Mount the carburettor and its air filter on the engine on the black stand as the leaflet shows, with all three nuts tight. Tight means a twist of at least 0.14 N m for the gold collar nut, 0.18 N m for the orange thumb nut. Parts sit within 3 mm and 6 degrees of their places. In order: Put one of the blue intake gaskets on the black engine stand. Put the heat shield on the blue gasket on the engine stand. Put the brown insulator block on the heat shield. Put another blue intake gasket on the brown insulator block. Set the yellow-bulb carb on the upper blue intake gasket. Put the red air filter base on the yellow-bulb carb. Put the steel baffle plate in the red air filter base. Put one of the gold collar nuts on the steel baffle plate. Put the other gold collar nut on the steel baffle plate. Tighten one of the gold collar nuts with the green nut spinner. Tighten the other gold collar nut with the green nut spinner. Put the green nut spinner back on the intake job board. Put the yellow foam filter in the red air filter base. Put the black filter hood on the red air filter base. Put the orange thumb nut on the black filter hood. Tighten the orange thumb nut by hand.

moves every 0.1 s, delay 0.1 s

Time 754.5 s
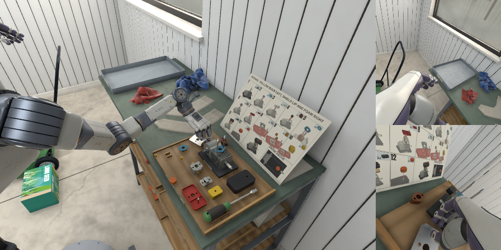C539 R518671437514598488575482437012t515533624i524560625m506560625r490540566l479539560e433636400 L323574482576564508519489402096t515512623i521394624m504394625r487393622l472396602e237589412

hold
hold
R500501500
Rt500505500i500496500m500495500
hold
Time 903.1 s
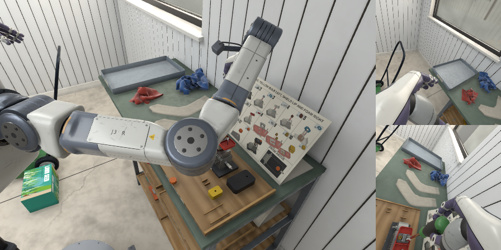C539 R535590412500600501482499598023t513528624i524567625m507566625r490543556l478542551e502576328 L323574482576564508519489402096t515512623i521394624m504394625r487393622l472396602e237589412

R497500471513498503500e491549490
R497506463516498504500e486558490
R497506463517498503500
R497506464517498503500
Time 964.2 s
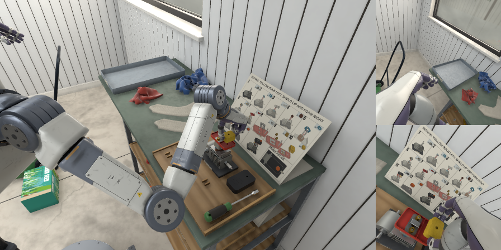C539 R537632402501600499587500549038t515519625i524573625m506572625r490541561l479540555e484625326 L323574482576564508519490402096t515512623i521394624m504394625r487393622l472396602e237589412

R500503500t500503500m500498500l500500501
R500509500t500504500
R500515500t500506499i500498499m500497499
R500517500t500505499i500498500r500501499l500500499
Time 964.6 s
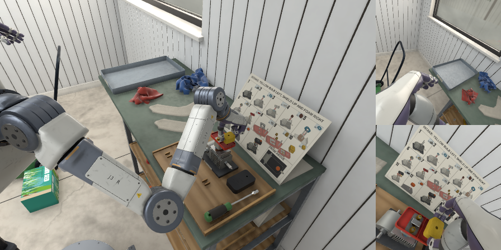C539 R537634402501600499587500549039t515519625i524573625m506572625r490540562l479540556e483625325 L323574482576564508519490402096t515512623i521394624m504394625r487393622l472396602e237589412

R500514500t500503500i500499500m500498500r500500499
R500508500t500500501i500500501m500500501r500499500l501500500
Rt500498500i500502500m500502500r500500501l500500501
Rt500496500i500504500m500504500
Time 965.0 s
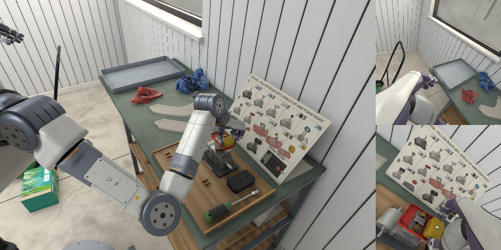C539 R537639402501600499587500549039t515518625i524573626m506572626r490540562l479540556e481628325 L323574482576564508519489402096t515512623i521394624m504394625r487393622l472396602e237589412

Rt500492499i500508499m500509499r500500501
Rt500495500r500500502l500500502
Ri500504500
Rm500501500r500500502
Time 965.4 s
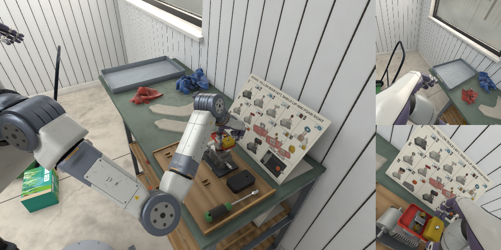C539 R537639402501600499587500549054t515512625i524581625m506581625r491540564l478540558e481628325 L323574482576564508519490402096t515512623i521394624m504394625r487393622l472396602e237589412

Rl500500501
Rr500500501
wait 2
R500489499500499500500t500501500
R501479496499496499500t500494500i500507500m500507500
R504478483499486496500t500493500
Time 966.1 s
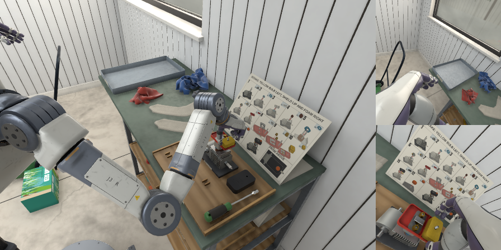C539 R537637402501600499587500550055t515512625i524582626m506582625r490540566l478540559e481627325 L323574482576564508519489402096t515512623i521394624m504394625r487393622l472396602e237589412

R506487469498474493500
R508495459497466491500
R509500459497464490500
R508508464497464490500
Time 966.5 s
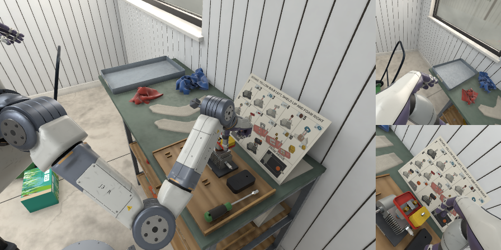C539 R539632392509600498569495573068t515505625i524588626m506588625r490540566l478540559e479626316 L323574482576564508519489402096t515512623i521394624m504394625r487393622l472396602e237589412

R506516471498464490500
R504526479497463490500
R502534486497464490500
R501542492497464490500
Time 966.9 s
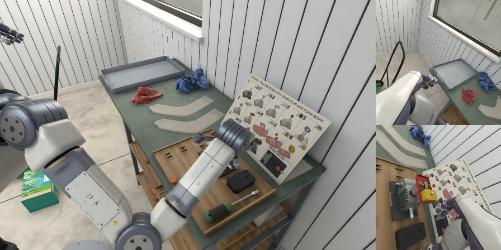C539 R542639380524597503519492598069t515505625i524588625m506588625r490540566l478540559e473627307 L323574482576564508519489402096t515512623i521394624m504394625r487393622l472396602e237589412

R500547496497464490500
R500549498497464490500
R500545499498467490500
R500535499499474492500
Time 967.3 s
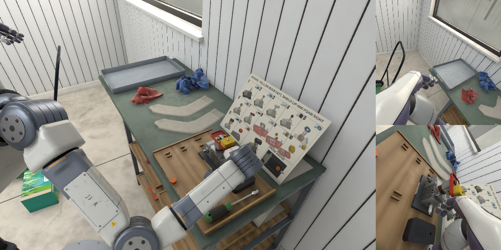C539 R543657379533593514471496596069t515505625i524588625m506588625r490541566l478540559e471628306 L323574482576564508519490402096t515512623i521394624m504394625r487393622l472396602e237589412

R499524499499482495500
R500513499499490497500
R500507500499494499500
R500503500
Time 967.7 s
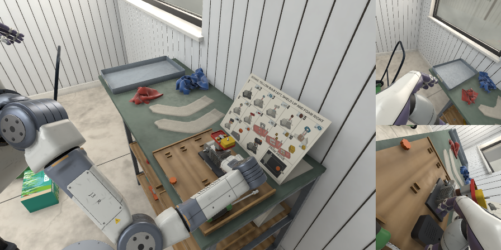C539 R543665378535591520450500587069t515505625i524588625m506588625r490541566l478540559e473628308 L323574482576564508519490402096t515512623i521394624m504394625r487393622l472396602e237589412

hold
hold
hold
R500507500500501499500
R500513499
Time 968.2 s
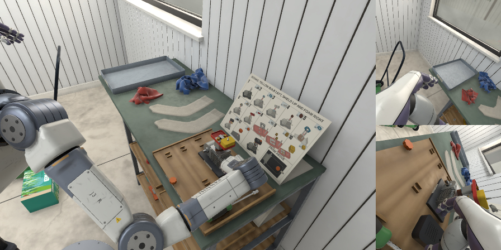C539 R543666378535591521449500586069t515505625i524588625m506588625r490541566l478540559e473628308 L323574482576564508519490402096t515512623i521394624m504394625r487393622l472396602e237589412

R500516499
R500514500
R500512500
R500510500
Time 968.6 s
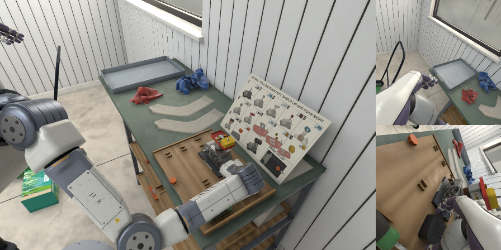C539 R543671378535591520450500586069t515505625i524588625m506588625r490541566l478540559e472629309 L323574482576564508519489402096t515512623i521394624m504394625r487393622l472396602e237589412

R500506500
hold
hold
Rt500504500i500495500m500494500
Rt500510500i500488500m500488500
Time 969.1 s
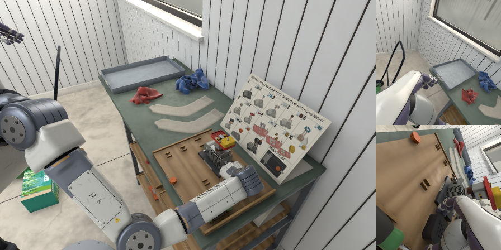C539 R543674378536591520449500586069t515505625i524588625m506588625r490541566l478540559e471630309 L323574482576564508519490402096t515512623i521394624m504394625r487393622l472396602e237589412

hold
Rt500508500i500495500m500495500
Rt500503500i499500500m500499500
Rt501511499i499496499m500496499r500500498l501500498
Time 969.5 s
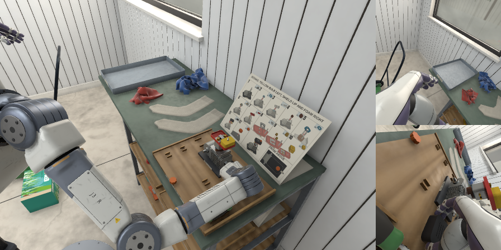C539 R543674378536591520449500586056t515510625i524580626m506581626r490540566l478540559e471630309 L323574482576564508519490402096t515512623i521394624m504394625r487393622l472396602e237589412

Rt501519498i499492499m500492498r500500497
Rt501519498i499491499m500490498l501500497
Rt501521497i499488499m500488498r499500497
Rr499500497l500500498
Rr500500497l500500498
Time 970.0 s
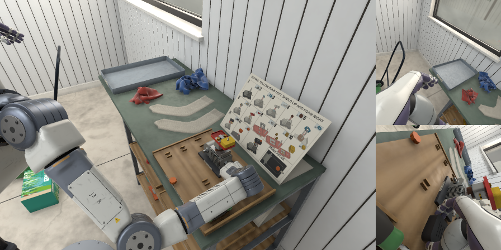C539 R543674378536591520449500586054t515511625i523580625m506580626r490540562l479540556e471630309 L323574482576564508519489402096t515512623i521394624m504394625r487393622l472396602e237589412

Rm500489497r500501497l500500498
hold
Rr500501497l500501498
R500496500
R500489500
R500477500500505500500t500521497r500501499l500501499
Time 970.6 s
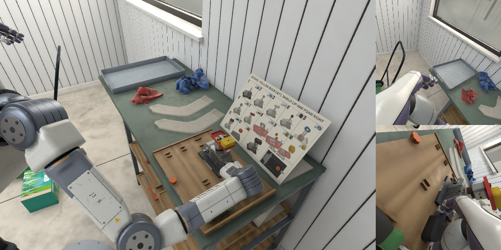C539 R543674378536591520449500586054t515511625i523579626m506579625r490541557l478541552e471630309 L323574482576564508519490402096t515512623i521394624m504394625r487393622l472396602e237589412

R500464501500512500500
R499454501500519500500
R499449502500525500500
R498449502500529500500
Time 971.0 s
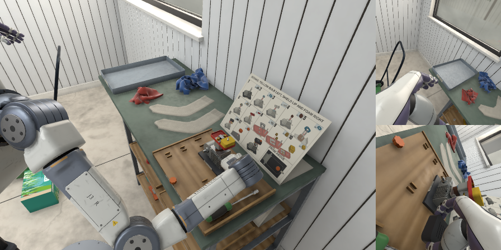C539 R543661378538591515462500592054t515511625i523579626m506579625r490542556l478541551e471629306 L323574482576564508519490402096t515512623i521394624m504394625r487393622l472396602e237589412

R498449504501530500500
R497454509500530500500
R496458515500530500500
R493464523500530500500
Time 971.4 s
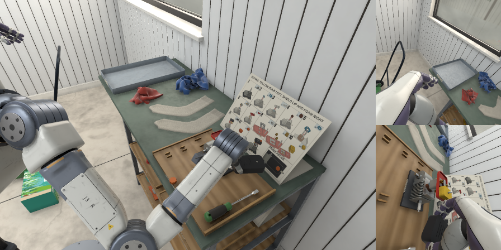C539 R542642379541591500500500600054t515511625i523579626m506579625r490542556l478542551e471627304 L323574482576564508519490402096t515512623i521394624m504394625r487393622l472396602e237589412

R490471530500530500500
R487477537500530500500
R485482544501530500500
R484485548501529500500e534478542
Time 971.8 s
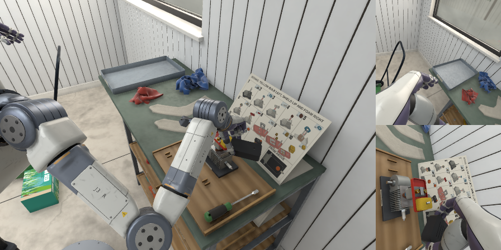C539 R539631387538591485535501594054t515511625i523579626m506579625r490542556l478542551e479623311 L323574482576564508519490402096t515512623i521394624m504394625r487393622l472396602e237589412

R484488547501528500500
R485491544500528500500
R487496539500527500500
R489502533500524500500
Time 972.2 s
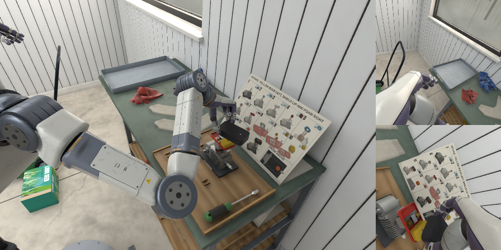C539 R532625407529591471571500570054t515511625i523579626m506579625r490542556l478542551e492612328 L323574482576564508519489402096t515512623i521394624m504394625r487393622l472396602e237590413

R493510521501517500500
R496515510501509500500
R499514502500504500500
R500508500500502500500
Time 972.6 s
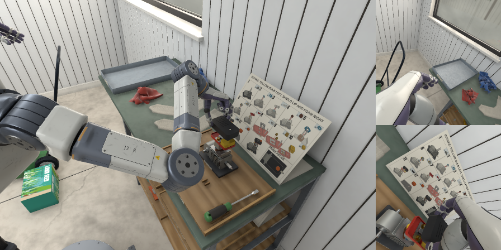C539 R529627416521591465587500550054t515511625i523579626m506579625r490542556l478542551e495610342 L323574482576564508519489402096t515512623i521394624m504394625r487393622l472396602e237590413

R500503500
hold
hold
hold
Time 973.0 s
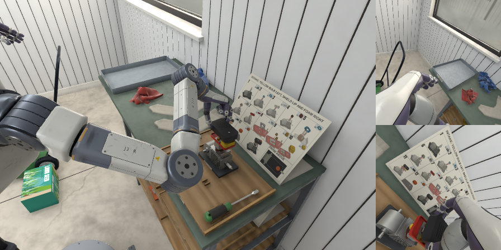C539 R529629416520591464588500548054t515511625i523579626m506579625r490542556l478542551e495612343 L323574482576564508519490402096t515512623i521394624m504394625r487393622l472396602e237590413

R500501500
R501504501499501499500
R501508503498501499500
R501511503498501499500
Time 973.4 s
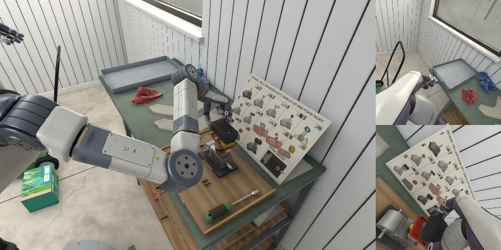C539 R529630416520591464588499548054t515511625i523579626m506579625r490542556l478542551e494612343 L323574482576564508519490402096t515512623i521394624m504394625r487393622l472396602e237590413

R501512502
R500512500
R500511499
R500509500
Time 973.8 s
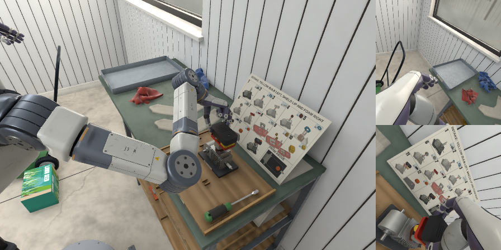C539 R529635417521590462588500547054t515511625i523579626m506579625r490542556l478542551e494613344 L323574482576564508519489402096t515512623i521394624m504394625r487393622l472396602e237590413

R500506500
R499505501
R500504500
hold
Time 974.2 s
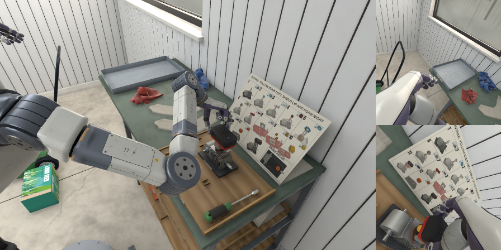C539 R529638417521590462588500547054t515511625i523579626m506579625r490542556l478542551e493614343 L323574482576564508519489402096t515512623i521394624m504394625r487393622l472396602e237590413

hold
hold
R500502500
R500504500t501516498i500492499m500492498
R499504500t500506500i500497500m500497500
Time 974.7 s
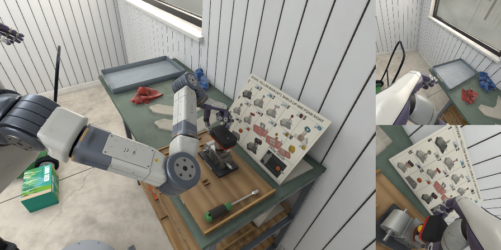C539 R529638417521590462588500547054t515511625i523579626m506579625r490542556l478542551e493615343 L323574482576564508519490402096t515512623i521394624m504394625r487393622l472396602e237590413

Rt500499500i500501500m500501500
Rt500497500i499503500m500503500
R500500500t500495500i500505500m500505500
Rt500493500i500510500m500509500r500500503l500499501
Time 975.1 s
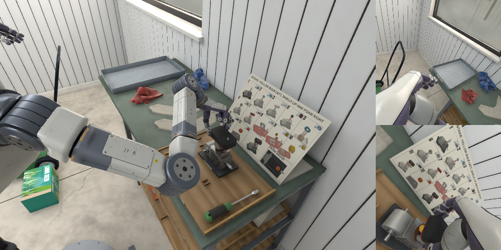C539 R529639417521590462588500547057t515509625i524580626m506581626r490542556l478542551e493615343 L323574482576564508519489402096t515512623i521394624m504394625r487393622l472396602e237590413

Rt500497500i500508500m500507500r500499504l501498505
Ri500504500r500498507l500499504
hold
Rr500499505l500500502
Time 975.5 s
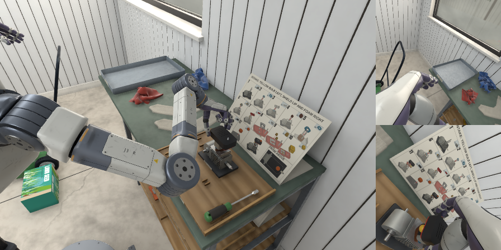C539 R529639417521590462588500547071t515503625i524590626m506589626r490541560l478540554e493615343 L323574482576564508519490402096t515512623i521394624m504394625r487393622l472396602e237590413

Rr500500502
Rr500500502
Rl500500502
hold
R500497500
R500491500l501499501
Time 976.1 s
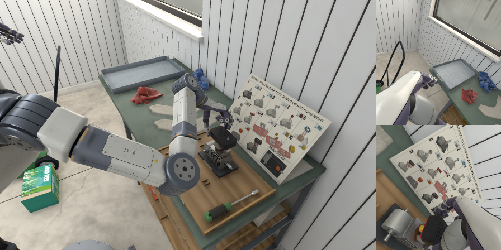C539 R529639417521590462588500547071t515504625i524590626m506590626r490540566l478540559e493615343 L323574482576564508519490402096t515512623i521394624m504394625r487393622l472396602e237590413

R500484500
R499479499500499501500
R492478492503494505500t500511500i500490500m500488500
R482480482507487510500
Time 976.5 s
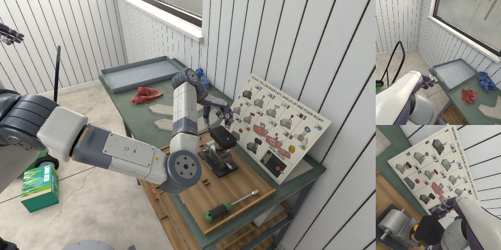C539 R529633417520591463588500548070t515504625i524589626m506589626r490540566l479539559e494613343 L323574482576564508519489402096t515512623i521394624m504394625r487393622l472396602e237590413

R473481474511480515500t500510500i500490500m500488500
R468479469513476518500t500508500
R467478467513475519500t500503500i500494500m500496500
R464484465513473519500t500503500
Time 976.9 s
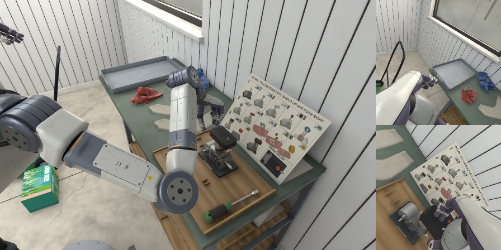C539 R518625407509598481571507570044t515517625i524577626m506575626r490540566l479539559e492614329 L323574482576564508519490402096t515512623i521394624m504394625r487393622l472396602e237590412

R461492464514471519500i500497499m500498499e468529466
R461510466512473515500t501509499i500495499m500495499r500501498l500501499e464523458
R463527469509477510500t500502500i500499500m500499500r499500500l500501500e458525460
R468544476505483505500i500501500m500501500l500500501
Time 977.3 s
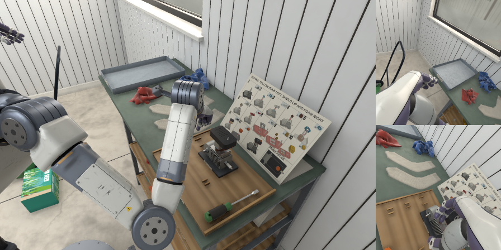C539 R504623396493600497542506590037t515521625i524572625m506572625r490540566l479539559e479626316 L323574482576564508519489402096t515512623i521394624m504394625r487393622l472396602e237590413

R474553484502489500500r500500501
R479558490500492497500i500501500
R481559491500494495500
R481558490500494495500
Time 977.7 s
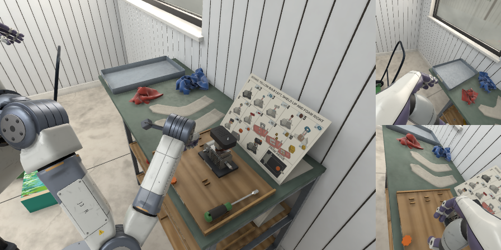C539 R492645389492600499524502597037t515521625i524573625m506573625r490540566l479539560e460636305 L323574482576564508519489402096t515512623i521394624m504394625r487393622l472396602e237590413

R481555489501494495500
R485544491500495496500
R490531495500497497500
R494518498500498498500
